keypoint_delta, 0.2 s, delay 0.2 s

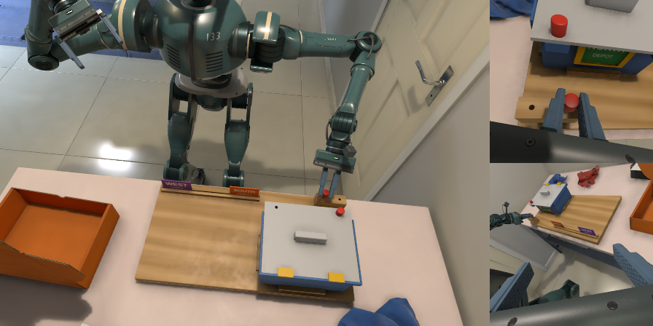R -361 501 696, 61 54 -58, -78 26 -57, 110. L 281 767 436, -19 64 -74, -97 0 25, 18. Base. Camera 868, 4 82 57, 100 -5 0

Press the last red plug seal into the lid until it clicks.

L480438481517499496482499505 B500500500
